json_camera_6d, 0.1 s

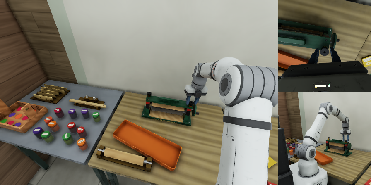R 325 61 789, 0 78 63, 100 0 1, 39. Camera 728, 0 -77 -63
{"arm": {"position": [0.325, 0.061, 0.789], "rotation": [-0.007, -0.627, 0.779, 1.000, -0.003, 0.006], "gripper": 0.039}}

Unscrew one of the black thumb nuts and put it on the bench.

{"arm": {"position": [0.325, 0.062, 0.788], "rotation": [-0.015, -0.627, 0.779, 1.000, -0.008, 0.013], "gripper": 0.018}}
